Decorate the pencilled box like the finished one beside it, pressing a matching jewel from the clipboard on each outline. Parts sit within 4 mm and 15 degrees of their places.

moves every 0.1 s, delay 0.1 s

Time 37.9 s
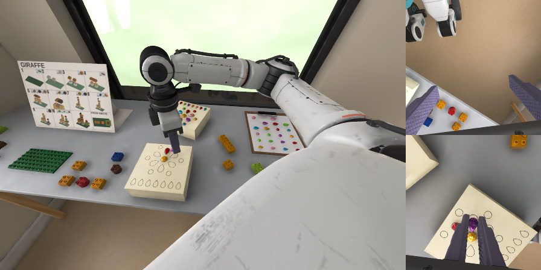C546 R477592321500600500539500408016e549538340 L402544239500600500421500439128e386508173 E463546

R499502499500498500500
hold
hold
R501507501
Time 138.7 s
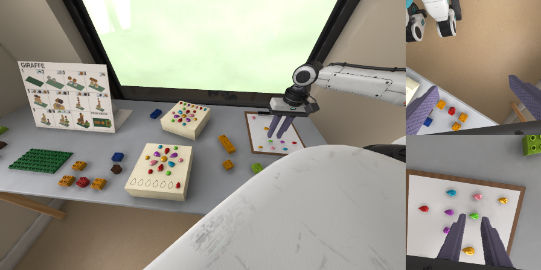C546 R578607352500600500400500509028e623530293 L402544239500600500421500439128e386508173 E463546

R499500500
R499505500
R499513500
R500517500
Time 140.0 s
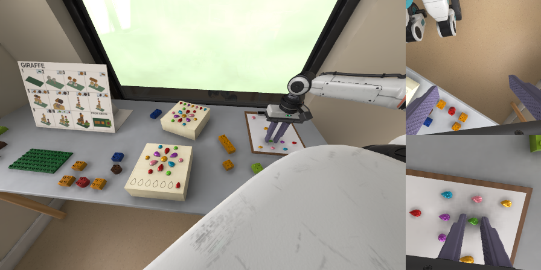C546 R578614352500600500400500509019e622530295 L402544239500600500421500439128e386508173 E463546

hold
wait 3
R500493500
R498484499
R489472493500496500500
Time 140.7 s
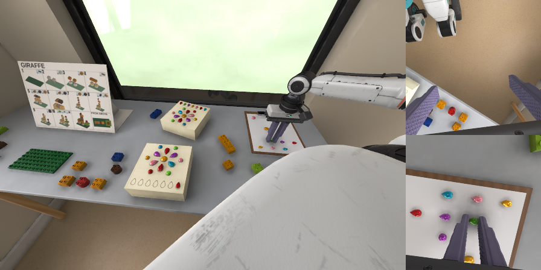C546 R577613352500600500400500509018e623530294 L402544239500600500421500439128e386508173 E463546

R477464486500491500500
R463466479500485500500
R453472474500480500500
R448478471499477500500
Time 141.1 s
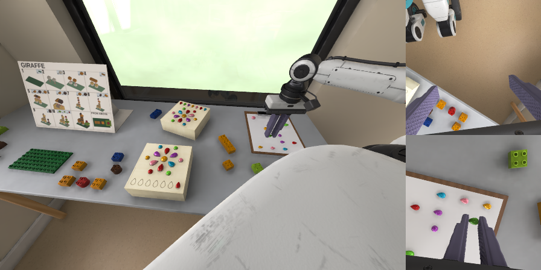C546 R568599346500600501400500496018e622530295 L402544239500600500421500439128e386508173 E463546

R446483469499476501500
R445487469499475501500
R445489469499475500500
R444492469499476500500
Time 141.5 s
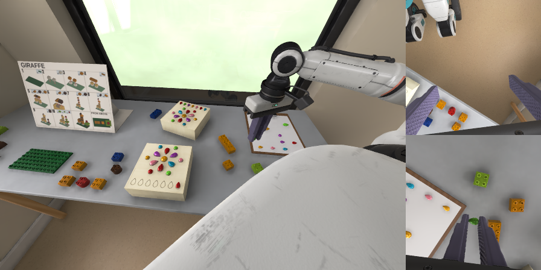C546 R545591333500600501408500461018e615533308 L402544239500600500421500439128e386508173 E463546

R444493469499476501500e452508547
R444494468500475501500e444504544
R444496468500475501500e436501540
R444498468499475500500e431503534
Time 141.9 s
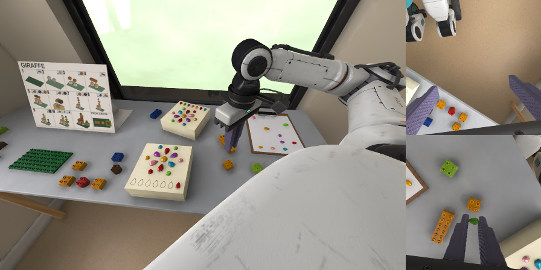C546 R521588319500600501428501430018e593536328 L402544239500600500421500439128e386508173 E463546

R444499469499476500500
R444501468499476501500
R444504468500476501500e430494509
R448508471500477501500e437491501
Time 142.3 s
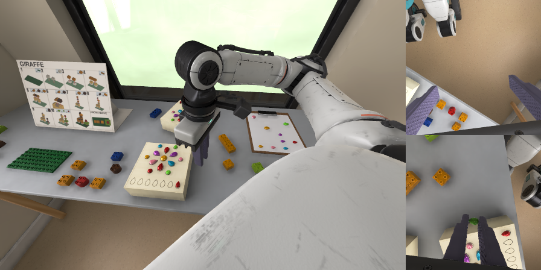C546 R497586305501600500459500409018e561536339 L402543239500600500421500439128e386507173 E463546

R455510475500480501500e448496497
R469512483499485502500
R483511491499491502500
R493508497500496501500
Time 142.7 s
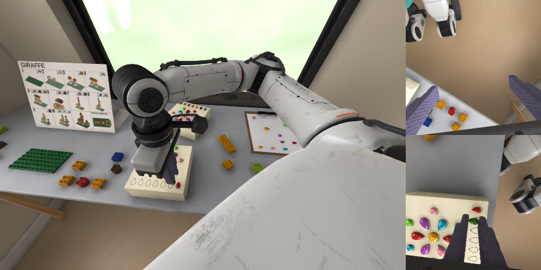C546 R478591295501600500487500401018e537535338 L402544239500600500421500439128e386508173 E463546

hold
hold
hold
R500506501
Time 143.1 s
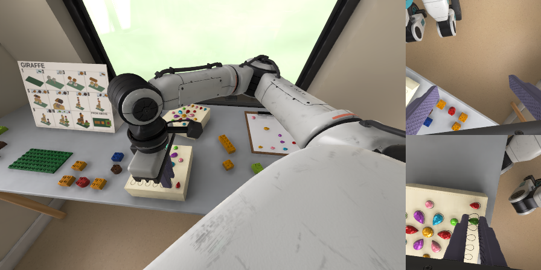C546 R476593294500600500491500400018e536536338 L402544239500600500421500439128e386508173 E463546

R500513501
R500514501
R500511500500499500500
R500508500
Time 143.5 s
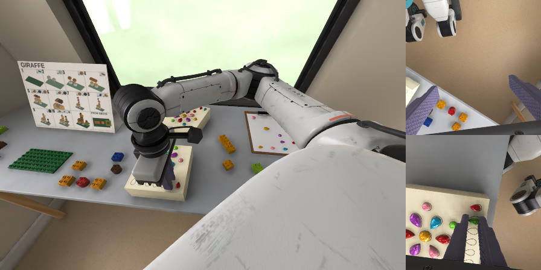C546 R476598294500600500491500400018e536539338 L402544239500600500421500439128e386508173 E463546

R500505500
R500503500
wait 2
R500503500499500500510
R500503500499500500507
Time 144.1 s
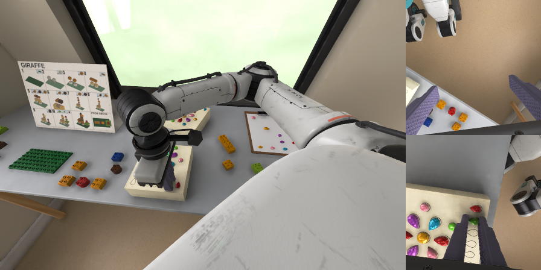C546 R476599294500600500492500400018e536540338 L402544239500600500421500439128e386508173 E463546

hold
hold
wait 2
R500498500
R500491500
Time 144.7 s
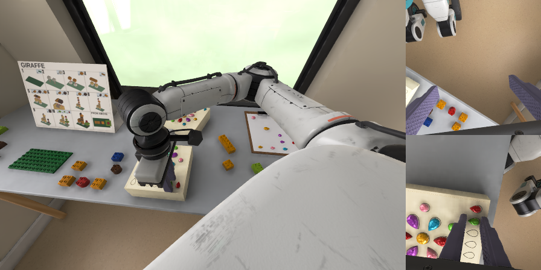C546 R476599294500600500492500400025e536540338 L402544239500600500421500439128e386508173 E463546

R507482504
R520475510
R535476516500503500503
R547484523500507500500
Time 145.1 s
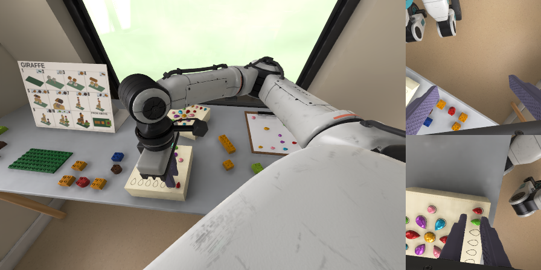C546 R480593296500600500491500400025e541537339 L402544239500600500421500439128e386508173 E463546

R554492526500512500500
R557497527500517499500
R557500527500521499500
R556502527500524499500
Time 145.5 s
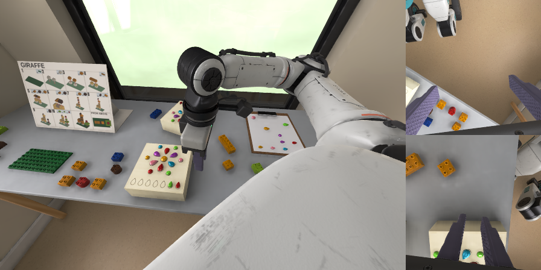C546 R502588307499600500474500403028e570535338 L402544239500600500421500439128e386508173 E463546

R556503528500525499500
R556504528500525499500
R556506527500525499500
R556507527500525499500
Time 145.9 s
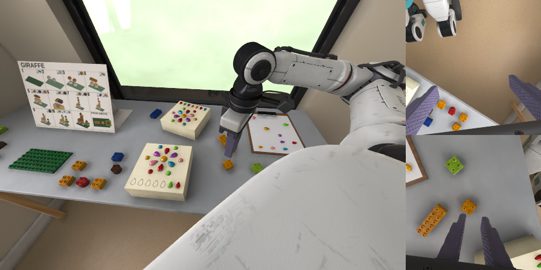C546 R527589319499600500441499419028e601535323 L402544239500600500421500439128e386508173 E463546

R556508528500525499500
R556509527500524499500e531496454
R555509527501524499500e524498458
R554510527501525500500e517499464
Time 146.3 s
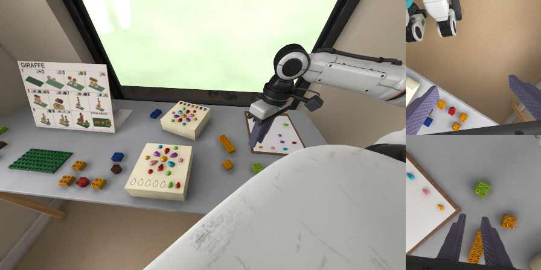C546 R551592331500600499416499446028e619532301 L402544239500600500421500439128e386508173 E463546

R555513527500525499500
R555515527500525499500
R551517525501523499500
R546518522501521499500
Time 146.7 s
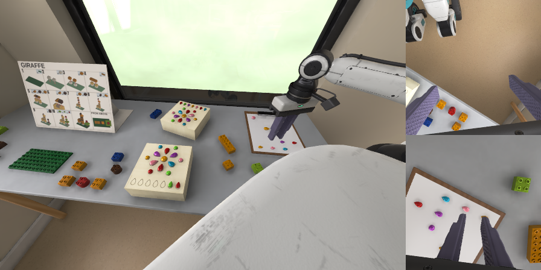C546 R575598343499600499402499481028e625531287 L402544239500600500421500439128e386508173 E463546

R534518517501517499500
R520516510501512499500
R508510505501507500500e500503500
R502504502
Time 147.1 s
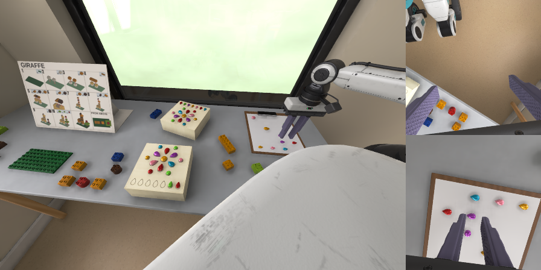C546 R590605350500600500400500507028e626530285 L402544239500600500421500439128e386508173 E463546

hold
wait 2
R500500500
R500501500
R500509500
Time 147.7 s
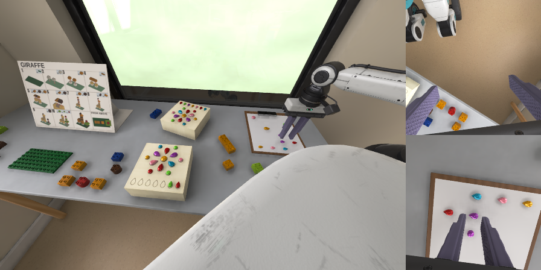C546 R591606351500600500400500510028e626530285 L402544239500600500421500439128e386508173 E463546

R499516500
R500517500
R500513500
R500508500
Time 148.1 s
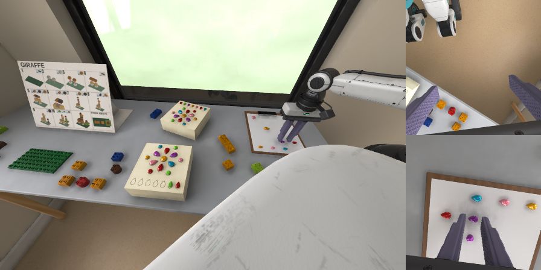C546 R590612351500600500400500509028e626530286 L402544239500600500421500439128e386508173 E463546

hold
hold
R500500500500500500472
hold
hold
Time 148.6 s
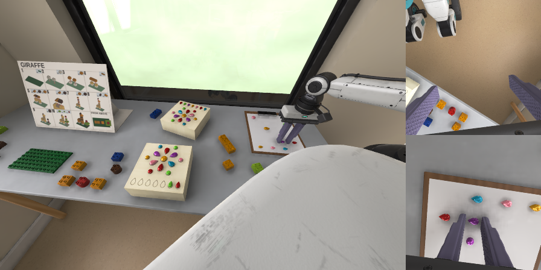C546 R590614351500600500400500509028e626530286 L402544239500600500421500439128e386508173 E463546

hold
hold
hold
R500492500
R498483499
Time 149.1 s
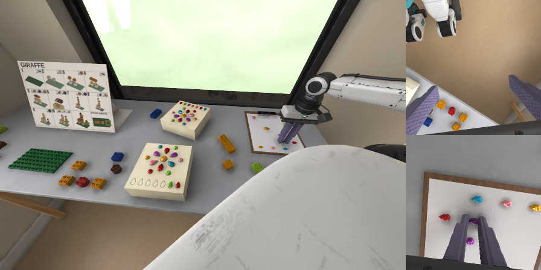C546 R590614351500600500400500510018e626530286 L402544239500600500421500439128e386508173 E463546

R487473494500497500500
R474466488499492500500e500503501
R460467481499486500500e498504507
R450473477500482500500e495502514
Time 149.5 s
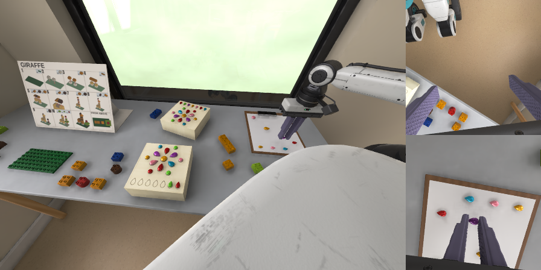C546 R585603348500600500400500504018e626530285 L402544239500600500421500439128e386508173 E463546

R445480475500479500500e492504522
R443484473499478500500
R442487473499478500500
R441490473499478501500
